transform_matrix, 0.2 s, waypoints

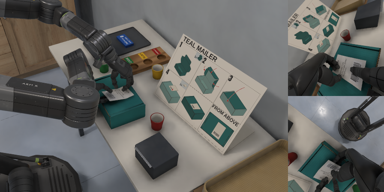R 447 -50 106, 81 14 -57, -56 -9 -82, 19, tips 15 31 125, 24 65 125, 6 65 125, -10 40 63, -22 40 56. L 513 -9 91, -12 6 -99, -87 47 14, 18, tips 15 -30 125, 24 -61 125, 7 -63 125, -10 -40 66, -21 -39 60. Base. Camera 266 -939 974, 25 67 -70, 94 -34 1
right matrix: 0.163 -0.565 0.809 0.447 -0.987 -0.091 0.136 -0.050 -0.003 -0.820 -0.572 0.106; gripper: 0.019; thumb: 0.015 0.031 0.125; index: 0.024 0.065 0.125; middle: 0.006 0.065 0.125; ring: -0.010 0.040 0.063; little: -0.022 0.040 0.056
left matrix: -0.472 -0.873 -0.125 0.513 -0.882 0.468 0.064 -0.009 0.002 0.140 -0.990 0.091; gripper: 0.018; thumb: 0.015 -0.030 0.125; index: 0.024 -0.061 0.125; middle: 0.007 -0.063 0.125; ring: -0.010 -0.040 0.066; little: -0.021 -0.039 0.060
base: 0.000 0.000 0.000

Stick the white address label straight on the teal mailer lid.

right matrix: 0.164 -0.567 0.807 0.443 -0.986 -0.090 0.138 -0.049 -0.006 -0.819 -0.574 0.106; gripper: 0.017; thumb: 0.015 0.032 0.125; index: 0.024 0.063 0.126; middle: 0.006 0.064 0.125; ring: -0.010 0.040 0.066; little: -0.022 0.040 0.058
left matrix: -0.471 -0.871 -0.139 0.511 -0.882 0.465 0.075 -0.007 -0.001 0.158 -0.987 0.081; gripper: 0.031; thumb: 0.015 -0.030 0.124; index: 0.027 -0.079 0.128; middle: 0.007 -0.071 0.128; ring: -0.010 -0.041 0.066
